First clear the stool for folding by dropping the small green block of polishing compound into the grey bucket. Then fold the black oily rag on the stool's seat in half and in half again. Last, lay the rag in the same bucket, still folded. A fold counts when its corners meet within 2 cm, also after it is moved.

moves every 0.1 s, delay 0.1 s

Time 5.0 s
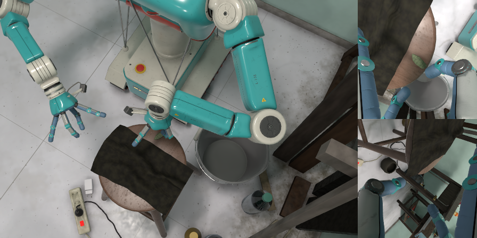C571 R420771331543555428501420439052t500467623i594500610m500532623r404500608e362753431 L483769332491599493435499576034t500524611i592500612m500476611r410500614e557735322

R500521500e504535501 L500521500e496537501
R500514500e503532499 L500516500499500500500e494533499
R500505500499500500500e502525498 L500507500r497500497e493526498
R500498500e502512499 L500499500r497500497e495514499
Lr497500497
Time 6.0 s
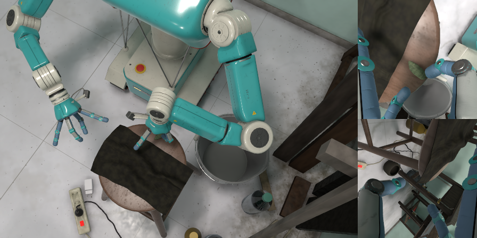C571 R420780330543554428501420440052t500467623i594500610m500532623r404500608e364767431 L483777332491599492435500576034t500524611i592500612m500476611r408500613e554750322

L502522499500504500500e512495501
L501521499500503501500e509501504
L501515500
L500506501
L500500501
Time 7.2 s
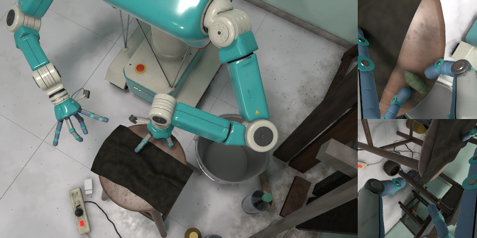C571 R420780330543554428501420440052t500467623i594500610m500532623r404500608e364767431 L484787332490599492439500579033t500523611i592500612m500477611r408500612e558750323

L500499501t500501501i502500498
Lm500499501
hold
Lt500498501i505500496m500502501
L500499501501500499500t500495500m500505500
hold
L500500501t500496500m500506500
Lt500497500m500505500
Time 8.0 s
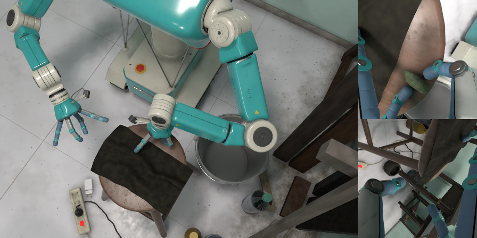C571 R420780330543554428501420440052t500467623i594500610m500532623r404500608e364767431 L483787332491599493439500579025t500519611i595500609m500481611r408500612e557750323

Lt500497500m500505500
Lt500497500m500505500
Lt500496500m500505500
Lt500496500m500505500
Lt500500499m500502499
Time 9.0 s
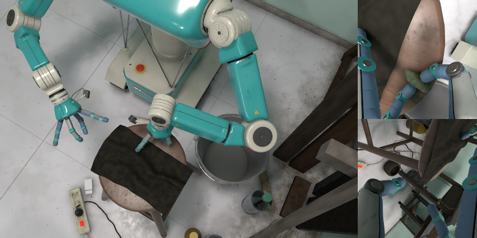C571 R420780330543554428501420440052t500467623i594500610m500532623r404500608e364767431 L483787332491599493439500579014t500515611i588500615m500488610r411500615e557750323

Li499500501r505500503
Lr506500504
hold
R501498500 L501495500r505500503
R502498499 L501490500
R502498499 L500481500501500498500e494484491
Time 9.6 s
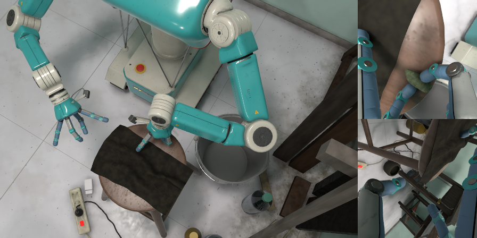C571 R420780330543554428501420440052t500467623i594500610m500532623r404500608e364767430 L484786332491599493439500579013t500515611i587500616m500488610r418500619e557750322

R502498499 L500474499503500496500e491470484
R503498499 L513471496506500493500e504459485
R503498499 L530474492509499492500e522455493
R503497499 L546481487509499493500e542458505
R503498499 L556492485509500494500e554462516
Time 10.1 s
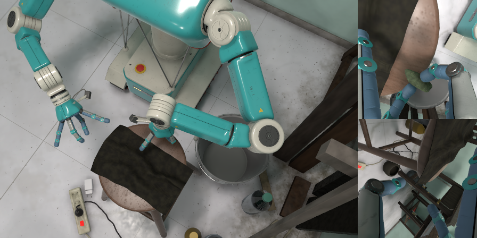C571 R421779330543554428501420440052t500467623i594500610m500532623r404500608e365767429 L492773330501600503438498578013t500515611i587500616m500488610r419500620e565729318

R504498498 L562497484509500494500
R504497498 L563498484508500495500
R503497498 L562503485508500495500
R504497498 L561509487509500494500
R504498498 L555523493510500494500
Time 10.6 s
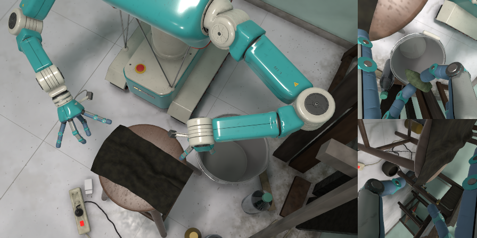C571 R423779328543554428501420440052t500467623i594500610m500532623r404500608e366767427 L525774322511598519438492578013t500515611i587500616m500488610r419500620e589707333

R504498499 L548537500510500494500
R503498499 L536549507509501495500
R503498498 L525556512508501495500
R502498498 L519558514507500495500
R502498499 L517558514507500495500
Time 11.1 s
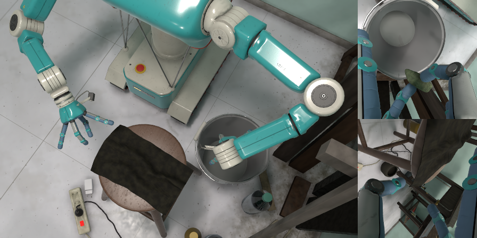C571 R425778327543554428501420440052t500467623i594500610m500532623r404500608e367767426 L546798325520591536437484576013t500515611i587500616m500488610r419500620e592717335

R502498499 L514556514505500496500
R502498499 L510554513504501497500
R502498500 L505548511
R502498500 L500543510501500500500
R502498500 L498533507
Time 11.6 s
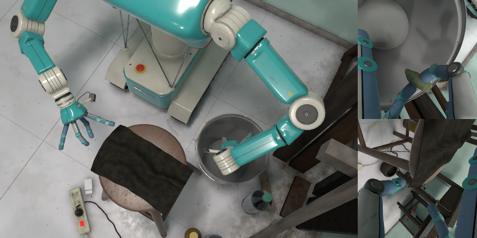C571 R426778327543554428501420440052t500467623i594500610m500532623r404500608e368767425 L551827331525587543436481575013t500515611i587500616m500488610r419500620e588739336

R502498499 L498524506
L499512503499500500500
hold
hold
Lt500497498i499500500r501500500
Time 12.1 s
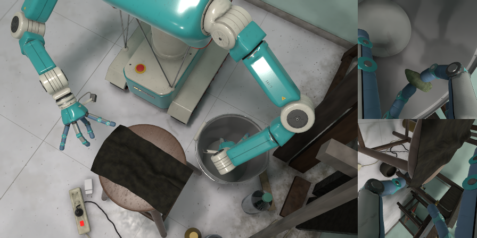C571 R426778326543554428501420440052t500467623i594500610m500532623r404500608e368767425 L551836333525587543436481574013t500515611i587500616m500488610r419500620e587744337

Lt500501503i501500500m500500503r499500499
Lt500516511i504500497m500482513r494500496
Lt500536515i508500494m500457516r488500492
Lt500550510i508500493m500447511r487500491
Lt500540502i506500495m500456502r489500492
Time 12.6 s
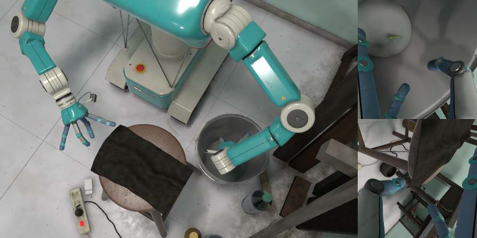C571 R426778326543554428501420440052t500467623i594500610m500532623r404500608e368767425 L551836333525587543436481574078t500547627i592500612m500455627r411500614e587744337

Lt500523497
Lt500512497m500487496
hold
Lm500496499
Rt500498500m500503500 L500498500t500498500m500502500
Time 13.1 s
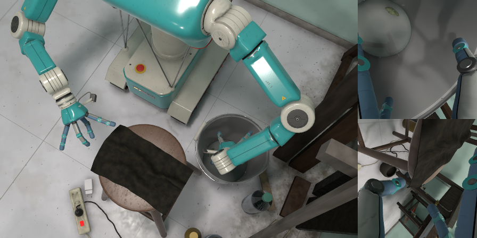C571 R426778326543554428501420440052t500467623i594500610m500532623r404500608e368767425 L551836333525587543436481574126t500573623i596500609m500428623r404500609e587744337

R500499499t500492500m500508500 L500489498t500487500m500511500
R500500498m500508500 L499477495m500512500
R499501496 L499462491t500489499m500510499
R499502495 L498450487500499500500t500493499m500510499
R498502494 L493443480500497501500t500495500m500511500
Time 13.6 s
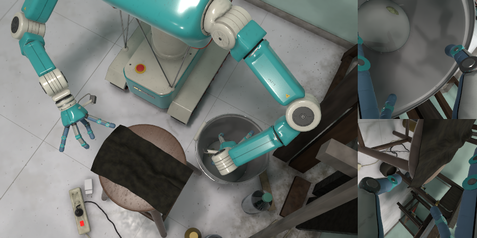C571 R426779325543554428501420440067t500460623i594500610m500540623r404500608e368767424 L550821329525587543436482574103t500558623i596500609m500442623r404500609e589734335

R498503493 L487442473501495503500t500495500m500512500
R498503492500501500500 L481445466501493504500t500495500m500512500
R498504492 L476449462501492505500t500493500m500512500
R498504490 L473451460501491506500t500492500m500512500
R498504489 L473453460501490506500t500492500m500512500
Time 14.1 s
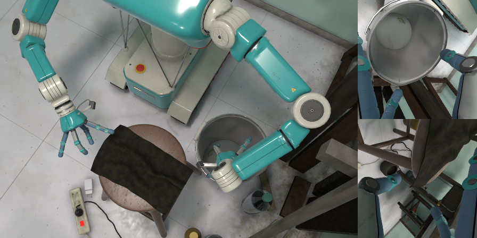C571 R425782320542555428501420440068t500460623i594500610m500540623r404500608e370767421 L539793311512588546428475565077t500549623i596500609m500459623r404500609e586724330

R497505489 L472454459501489507500t500492500m500505500
R496506488 L471456458501488507500t500493500m500505500
R497505488 L467465458501484510500t500488500m500503500
R498505488 L462477459501479513500t500498500m500505499
R498504489 L462491463502475514500t500499500m500502500
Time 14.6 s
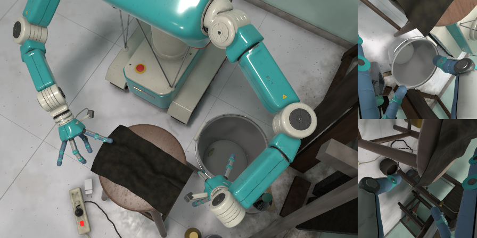C571 R423785313542554428501420440068t500460623i594500610m500540623r404500608e372765417 L522773289483586548419460543056t500536623i596500609m500467623r404500609e574726322

R497503490 L463503468502474515500t500499500
R498502491 L464512472502474516500t500493499i499500501m500505499r501500501e488516498
R498500491 L465515475501474516500t500495500i500500499m500499500r499500499
R498499492 L468516476501474516500t500498500m500503500r499500500
R499499493 L471517478501473517500t500499501m500498501
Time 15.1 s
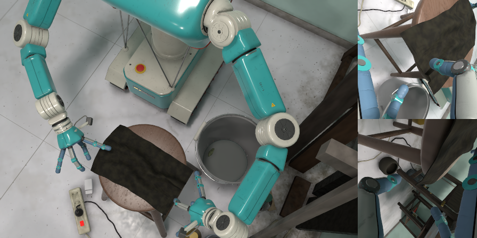C571 R422787308542555428501420440068t500460623i594500610m500540623r404500608e374764414 L501778272439572532424435501050t500533623i594500610m500469623r404500609e567736320

R500499494 L478516483501475515500t500499500
R499498495 L485514488502478513500i502500498m500498500
R499498496 L491510493501483511500i502500498r499500499
R499499497 L496507496500489508500i502500498
L498502498500494504500i502500498
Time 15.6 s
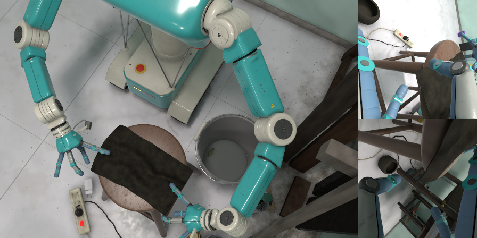C571 R421787305542555428501420440068t500460623i594500610m500540623r404500608e375763412 L493785265417555507445420475050t500532623i592500612m500468623r405500610e570746326

R500498500 Li504500496
hold
hold
R508500498t500502500i502500498m500497500 L496501506t500498500m500502500
R515502496499500501500t500505500m500495500 L491503512t500495500m500505500
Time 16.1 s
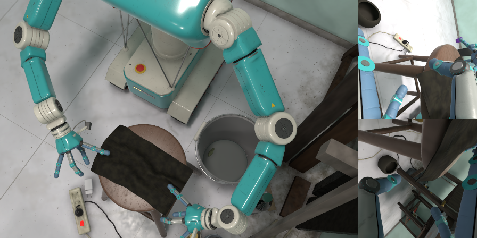C571 R422787305542554428501420440067t500460623i594500610m500540623r404500608e375763411 L492786266416555505446420474050t500532623i592500612m500468623r405500610e570747327

R518503494m500495500 L488503514
R517502494t500505500m500495500 L488502513t500495500m500505500
R513501496t500505500m500495500 L492501510t500495500m500505500
R508501499t500505500m500495500 L498500505t500495500m500505500
R503498501t500505500m500495500 L501498502t500495500m500505500
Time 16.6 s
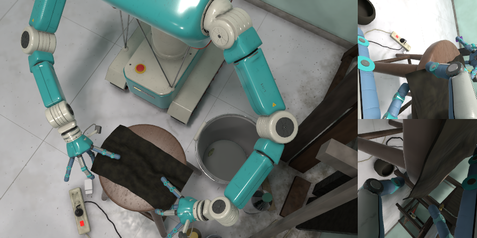C571 R430789302542554427501419441052t500467623i594500611m500533623r404500608e381764408 L488788271416555506446420474035t500524623i592500612m500475623r405500610e572749328

R500495503t500505500m500495500 L502496501t500495500m500505500
R498494504t500505500m500495500 L502494501t500495500m500505500
R499495503t500505500m500495500 L502494501t500495500m500505500
R499495503t500505500m500495500 L501494502t500495500m500505500
R500495503t500505500m500495500 L500494503t500495500m500505500
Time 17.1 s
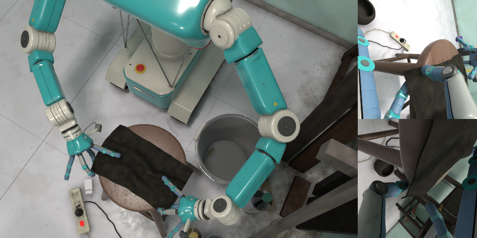C571 R430787304542554427501419441038t500475623i594500610m500526623r404500608e380764409 L488786272416555506446420474021t500516623i592500612m500482623r405500610e573748329

R500496502t500505500m500495500 L500493503t500495500m500505500
R500495502t500505500m500495500 L501494502t500495500m500505500
R500494502t500505500m500495500 L501497502t500495500m500506500
R501495502t500505500m500495500 L501499502t500495500m500506500r499500499
R502495501t500505500m500494500 Lt500495500m500506499
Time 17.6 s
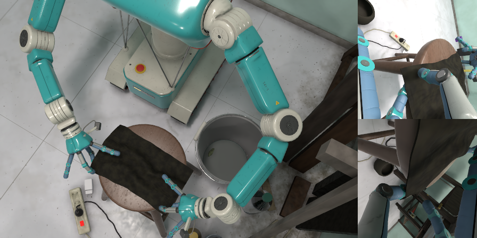C571 R430786305542554427501419441024t500482623i594500610m500520623r404500608e379764409 L489784272417555505446420474008t500509623i592500612m500488624r405500610e575747329

R503495501t500505500m500494500 Lt500495500m500507499
R503494502t500505500m500494500 Lt500495500m500507499
R501495502t500505500m500494500 L499498501499501500500t500495500m500507499
R500497502t500505500m500494500 L500496502497504500500t500494500m500508501
R500499502t500505500m500494500 L500494502494507499500t500494499m500509500
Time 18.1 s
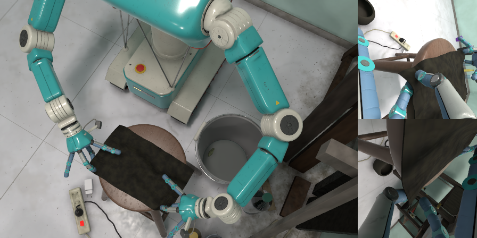C571 R430784305542554427501419441009t500490623i594500610m500512624r404500608e379764410 L489784272417555506445420477000t500505625i592500612m500491626r405500610e574746329

Rt500505500m500494499 L499492502492509498500t500496498m500511499
Rt500505500m500493499 L499491503490511498500t500490494i503500497m500517492r499500499
Rt500505500m500493501 L500490503489512498500t500485491i501500499m500526486r502500501
Rt500506500m500493502 L500489503488513498500t500482488i498500502m500531481r505500504
R500496501500497503500t500507499m500491500 L500489503488514499500t500482489i496500503r506500505
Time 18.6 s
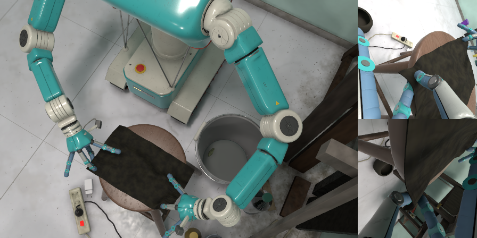C571 R430784306542554427501419441000t500494625i595500610m500507627r404500608e379764410 L489780273421560511440420504000t500503624i591500613m500493628r409500613e573744327

R501493501499493507500t500507496m500488495 L502491502487514499500t500487492i495500503m500523487r505500503
R501491501498491509500t500512493i499500501m500477489r504500504 L502491501487514499500t500491495i496500503m500517492r503500502
R501492502497490510500t500518488i496500503m500469482r505500504 L501491502488514499500i496500503
R501491502497489511500i494500505r505500504 L501492502488514500500i495500503r504500502
R501490502497487512500i494500505m500471482r505500504 L501492502488514500500i499500501
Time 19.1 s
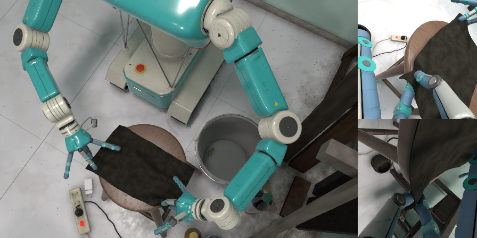C571 R431781306544559432524419446000t500495625i591500613m500504627r408500612e375758407 L490777274426565516444426537000t500503625i585500618m500493628r415500617e572742325

R501490502496486512500i495500504r505500504 L501492502488514500500
R501490502496486512500i496500503r505500504 L502493502488514500500i500500499r504500502
R502491502496487512500i497500502r506500504 L502493502488514501500i501500499r504500502
R501491503495487512500r506500504 L501492503488514501500i500500499r504500502
R501492503495486512500 L501493503488514501500i497500502
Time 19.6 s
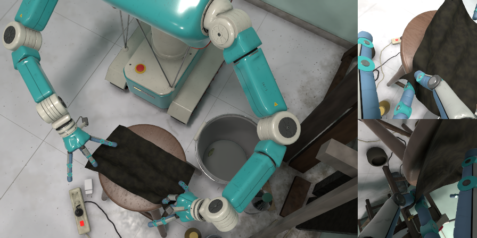C571 R431777307547564439554425462000t500495625i585500617m500503627r415500617e372750403 L490773276430569520458438566000t500503624i584500617m500493628r421500620e570740324

R502492502495486511500i498500501r504500502e496485495 L502494503489514501500i495500503e499495498
R502493502495486511500 L502495503491512502500i495500503e500496499
R501493503494486511500i497500502r502500501 L501496503492510502500i497500501
R502494504494486511500i497500502r503500502 L501497502493509502500
R502493503494486511500r504500502 L501496502494508502500i499500500
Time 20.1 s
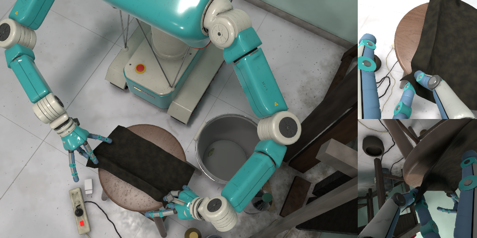C571 R432774309548568445575435486000t500495625i583500619m500503626r419500620e371744401 L491772277433571522475450583000t500503624i579500620m500493628r422500621e570739323

R502493503494486511500i499500500r503500501 L501497501496505501500i499500501
R502494503494486510500r501500500
R502495503495488508500r501500500
R501496503495490506500i498500501r502500501
R501496503495492506500i496500502
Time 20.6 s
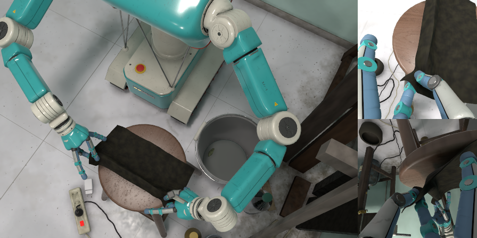C571 R433772310550570449585448511000t500495625i581500619m500503626r423500621e370740399 L491772277433571523479453586000t500503625i578500621m500493628r422500621e570739323

R501497503496493505500 Li500500499
R501497502498495503500
Ri498500501
Ri498500501 Lm500518491
hold
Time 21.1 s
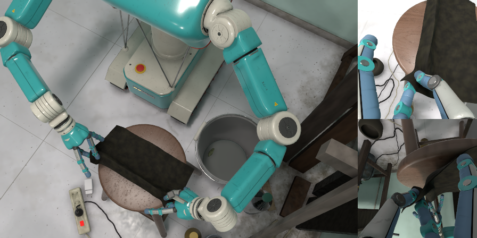C571 R434771311550571450586453519000t500495625i577500621m500503626r425500622e370739399 L491772277433571523479453586000t500503625i578500620m500493628r422500621e570739323

R500498501499499501500 L501498501i500500501
R501498502497496503500 L501497502496504502500
R501497503494492505500 L502496503493509503500
R502496504492487508500i499500500 L503496504490513504500
R502495505490484510500 L503496505487515505500
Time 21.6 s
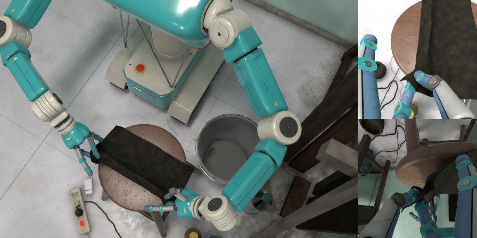C571 R434771312550571450586461533000t500495625i576500622m500503626r425500622e370739399 L492771278433571524491461591000t500503625i578500621m500493628r422500621e571739323

R503495507488482511500 L504495506485518506500t500489494i500500499m500519490
R504495508487480513500 L505495507483520506500t500488493m500521489r501500501
R504495509486479514500 L505495508482521507500t500486492i499500500m500523487r502500501
R504495510486478513500 L506495508482521508500t500485491i498500501m500525485
R504497510486478513500 L506497509483522508500t500484490m500527484
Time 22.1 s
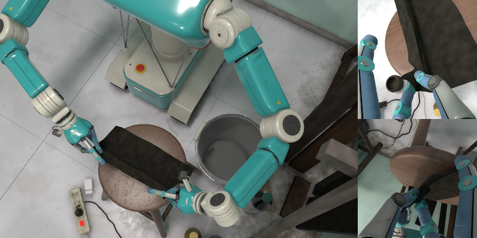C571 R436769316553571452572492569000t500495625i575500622m500503626r425500622e368737400 L494769282434570525528492596000t500503625i577500621m500493628r424500622e573740325

R505498510485479512500 L507498509483522508500t500483489m500529482
R505499512483479511500e492498506 L507498511483521510500
R504500513483479511500 L508499512483521511500
R505501514482480511500 L509501513483520512500
R507503516481480510500 L510503514483519513500
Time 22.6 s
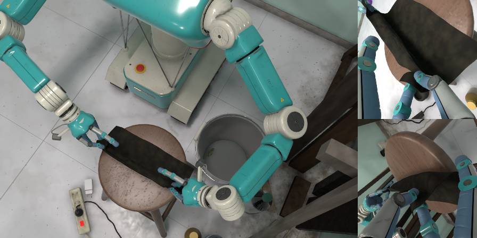C571 R440770321557567452539529587000t500494625i575500622m500502626r425500622e364737403 L497770288432567529560529575000t500502624i576500622m500494628r424500622e578744330

R508506519480481509500 L511506516483518514500
R510511520480482508500 L512510519484517515500
R511517522481485506500 L513517521486515514500
R511522522484488504500 L513522521489511512500
R509521518489493503500 L510521517493507509500t500485491m500525485r501500500
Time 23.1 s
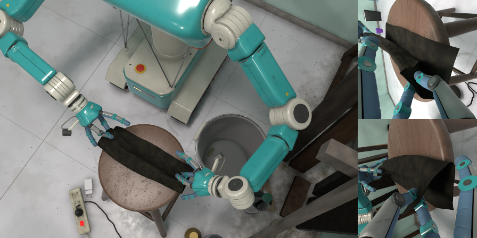C571 R445777332563558449508561579000t500494625i575500622m500502626r425500622e361744410 L503777298425558532566561544000t500502624i576500622m500494628r424500622e585753341

R506517511494496501500 L506516511497503505500t500489494i499500500m500519490
R503509505 L503509506499501502500t500491495i501500500m500517492r499500500
hold
Li502500499r498500499
Lm500517491
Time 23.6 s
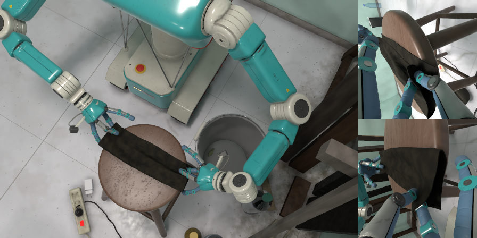C571 R446782335565556448504565576000t500494625i575500622m500502626r425500622e361747413 L505782301423555532564566540000t500503625i577500622m500493628r423500622e586756344

hold
hold
hold
R500496498m500474484 L498496499i501500500r499500500
R500493496t500513491i506500497m500482489r495500497 L496493497t500496497i505500497m500512494r495500497
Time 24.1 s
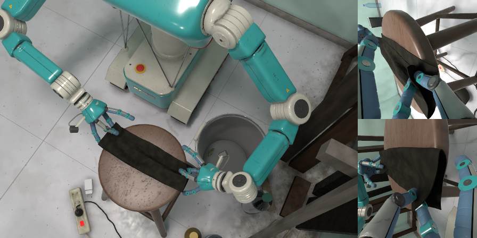C571 R446782334565556448504565576000t500494625i575500622m500502626r425500622e361747412 L504782301423555532564566540000t500502624i577500621m500493628r423500621e586756344

R498494498t500501496i512500494m500500498r488500494 L499494497t500505498i511500493m500501495r489500493
R496497502t500491499i516500491m500512499r480500487 L503497497t500512500i514500491m500490498r486500491
R493499505t500493498i514500491m500514496 L507498496t500512499i515500490m500492495
R490499506t500493499i509500493m500515495 L510498494t500510500m500492496r493500495
R488498507t500497499i505500496m500509498r497500497 L512498493t500503499m500497498r495500496
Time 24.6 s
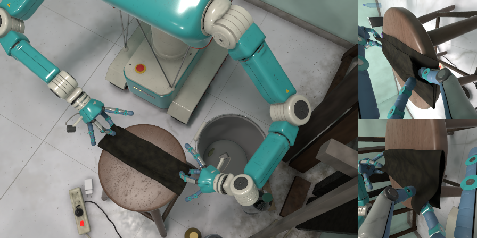C571 R443781335565556448504565575012t500486623i592500612m500512622r407500611e358746414 L506781298423555532564566540014t500514623i594500610m500487623r409500612e585755343

R488499508t500499500i503500497m500503500r497500497 L512499493m500499500r495500497
R490499508t500501500m500499501r497500497 L511499494t500499500
R492498506i503500497m500498501r497500497 L509499495
R495498503 L506498497r499500499
Ri506500495 Le502496499
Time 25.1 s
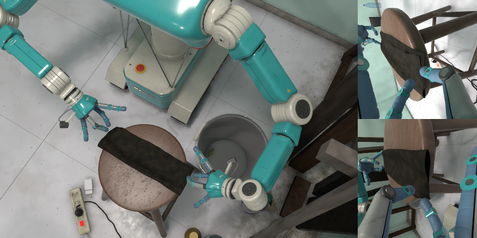C571 R438781338565556448504565576016t500486623i592500612m500515623r407500612e355744418 L512781295423555532564566540015t500514623i596500609m500486623r404500609e586754343

R500499501
Ri503500497 L500499501
Ri502500498
Rr495500495
R494497504501502499500t500491500i503500497m500509500 L501498500498500500500t500509500m500491500
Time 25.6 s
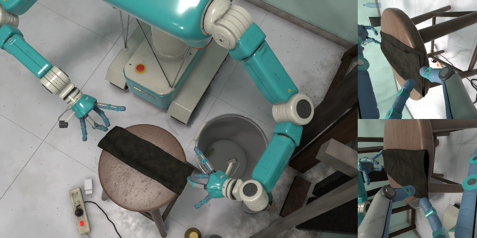C571 R438781338565556448504565576015t500486623i594500610m500514623r408500612e355744418 L512781295423555532564566540015t500514623i596500609m500486623r404500608e586753342

R484496510504506496500t500483500m500517500r497500497 L504498498495501501500t500517500m500483500
R471495518508510492500t500484500r497500497 L507497497491501503500t500520500m500479500
R458494525512515488500i502500498m500512500 L509497496488501505500
R451494529515518485500 L508498498485501506500
R449495529517519484500 L506500501482502507500
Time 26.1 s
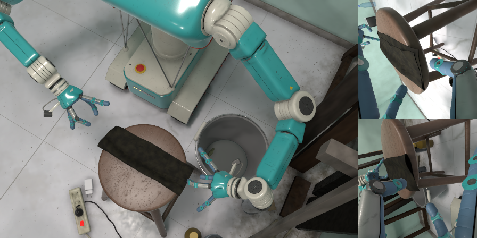C571 R421779348562554444531549582049t500469623i594500610m500531623r408500612e345741436 L515780293420556523560575526056t500535623i596500609m500465623r404500608e589754346

R451496526517520483500m500501500 L503502505480502507500
R454498523517521483500 L501503507479502508500
R455499521517521483500 L499503508479502508500
R456498520517520484500 L499503508480502507500
R458499519516519485500 L497502508482502506500
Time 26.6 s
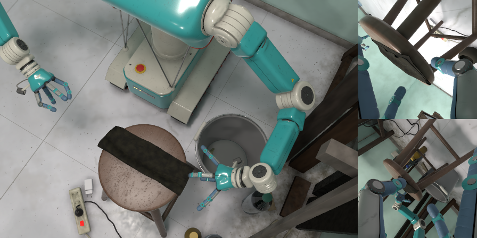C571 R395778360556555438571507571050t500469623i594500610m500532623r408500612e338731458 L515782296414550506550586492058t500536623i596500609m500464623r404500608e592762359

R462499517515518486500e498483525 L494501507485502506500
R468499514512515488500e499485519 L492500506489501505500
R477498510508511491500 L494499505492500503500
R487499507505506495500 L496498504495500502500
R495498502502502498500 L498498502
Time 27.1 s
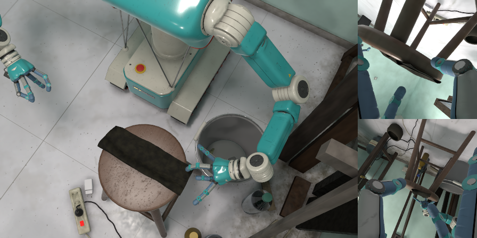C571 R380778367552557436584480550050t500469623i594500610m500532623r408500612e338725468 L512783299410544498543586475058t500536623i596500609m500464623r404500608e591767365

hold
hold
R501499501
L497500501t500495500m500505500
L490501502
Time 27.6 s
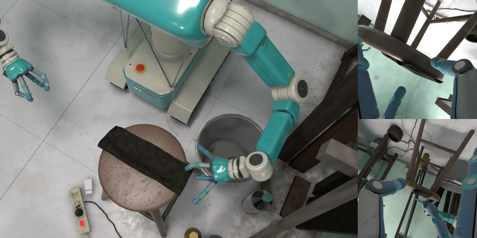C571 R380778367552557436584479550050t500469623i594500610m500532623r408500612e338725468 L511783299410544498543586474057t500535623i596500609m500464623r404500608e591767365

L487502503500501500500
L488502506t500495500m500505500
L493501506t500495500m500504500
L498501505501500500500m500504500
L501500503t500495500m500504500
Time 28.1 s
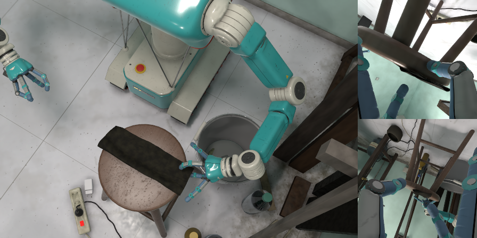C571 R380778367552557436584479550050t500469623i594500610m500532623r408500612e338725468 L506785301410544499543587475042t500527623i596500609m500471623r404500608e589769365

L502497502t500495500m500504500
L502495500m500504500
L502495499t500495500m500504500
L501495499t500496500m500504500
L500495499t500496500m500504500
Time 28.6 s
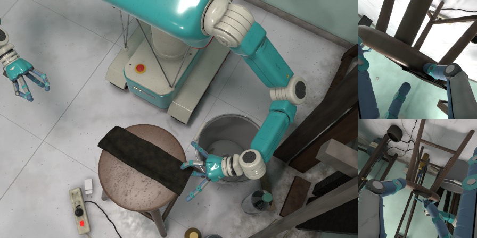C571 R380778367552557436584479550050t500469623i594500610m500532623r408500612e338725468 L507783301410544499543587475030t500520623i596500609m500477623r404500608e590768365

L499496498t500495500m500504500
L498496498m500505500
L496496498t500495500
L493495497t500495500m500505500
L492496497t500494499m500505500
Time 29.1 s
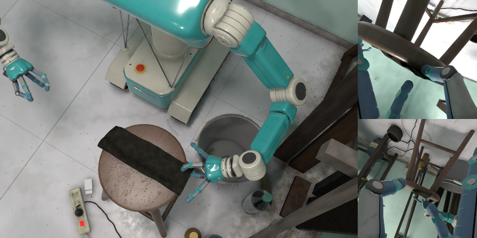C571 R380778367552557436584479550050t500469623i594500610m500532623r408500612e338725468 L507782300411545499544586475022t500518624i596500609m500482623r404500608e590768363

L493498499t500493499m500505500
L494499500t500492499m500505500
Lt500494499m500505500
Lt500498499m500505500
Lm500505500
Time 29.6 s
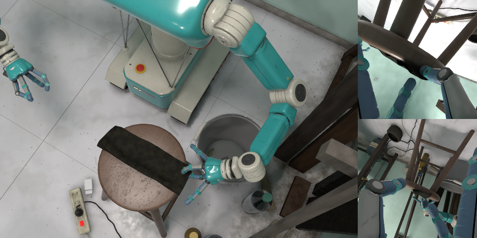C571 R380778367552557436584479550050t500469623i594500610m500532623r408500612e338725468 L506782299411546499544586475012t500515625i596500609m500489623r404500608e589768362

Lm500505500
Lm500506500
L492494504499500500500m500506500
L487484506497500497500m500507502
L482475509494501493500m500507501
